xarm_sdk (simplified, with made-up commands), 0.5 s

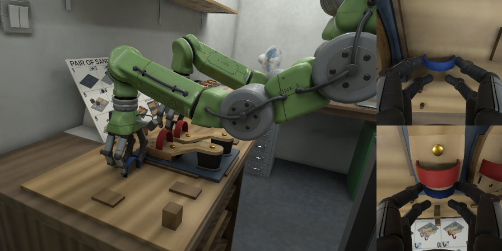R 530 -62 78, 17 3 -98, 1 100 3, 52, tips 18 -33 147, 18 35 146, -18 24 145, -18 -24 145. L 534 172 37, 0 0 -100, 1 100 0, 51, tips 19 33 147, 18 -34 146, -18 -19 144, -18 19 144. Base. Camera 155 671 365, 36 -87 -33, -91 -41 7
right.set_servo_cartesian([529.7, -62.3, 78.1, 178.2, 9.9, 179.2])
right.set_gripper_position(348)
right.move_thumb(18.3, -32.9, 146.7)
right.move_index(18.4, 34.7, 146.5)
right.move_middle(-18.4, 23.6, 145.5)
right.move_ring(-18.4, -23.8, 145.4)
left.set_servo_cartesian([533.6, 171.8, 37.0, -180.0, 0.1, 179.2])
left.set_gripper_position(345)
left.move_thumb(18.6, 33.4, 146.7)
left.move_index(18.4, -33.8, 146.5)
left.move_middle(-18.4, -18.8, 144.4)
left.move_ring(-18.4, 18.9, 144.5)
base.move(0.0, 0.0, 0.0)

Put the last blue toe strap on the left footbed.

right.set_servo_cartesian([528.2, -61.7, 94.3, 179.0, 8.6, 179.3])
right.set_gripper_position(241)
right.move_thumb(18.2, -19.6, 144.3)
right.move_index(16.4, 15.2, 143.0)
right.move_middle(-18.4, 16.5, 143.9)
right.move_ring(-18.4, -16.6, 143.9)
left.set_servo_cartesian([534.4, 171.1, 57.7, -180.0, 0.1, 179.2])
left.set_gripper_position(239)
left.move_thumb(18.6, 15.9, 142.8)
left.move_index(18.4, -9.2, 140.3)
left.move_middle(-18.4, -9.4, 140.7)
left.move_ring(-18.4, 9.6, 140.8)
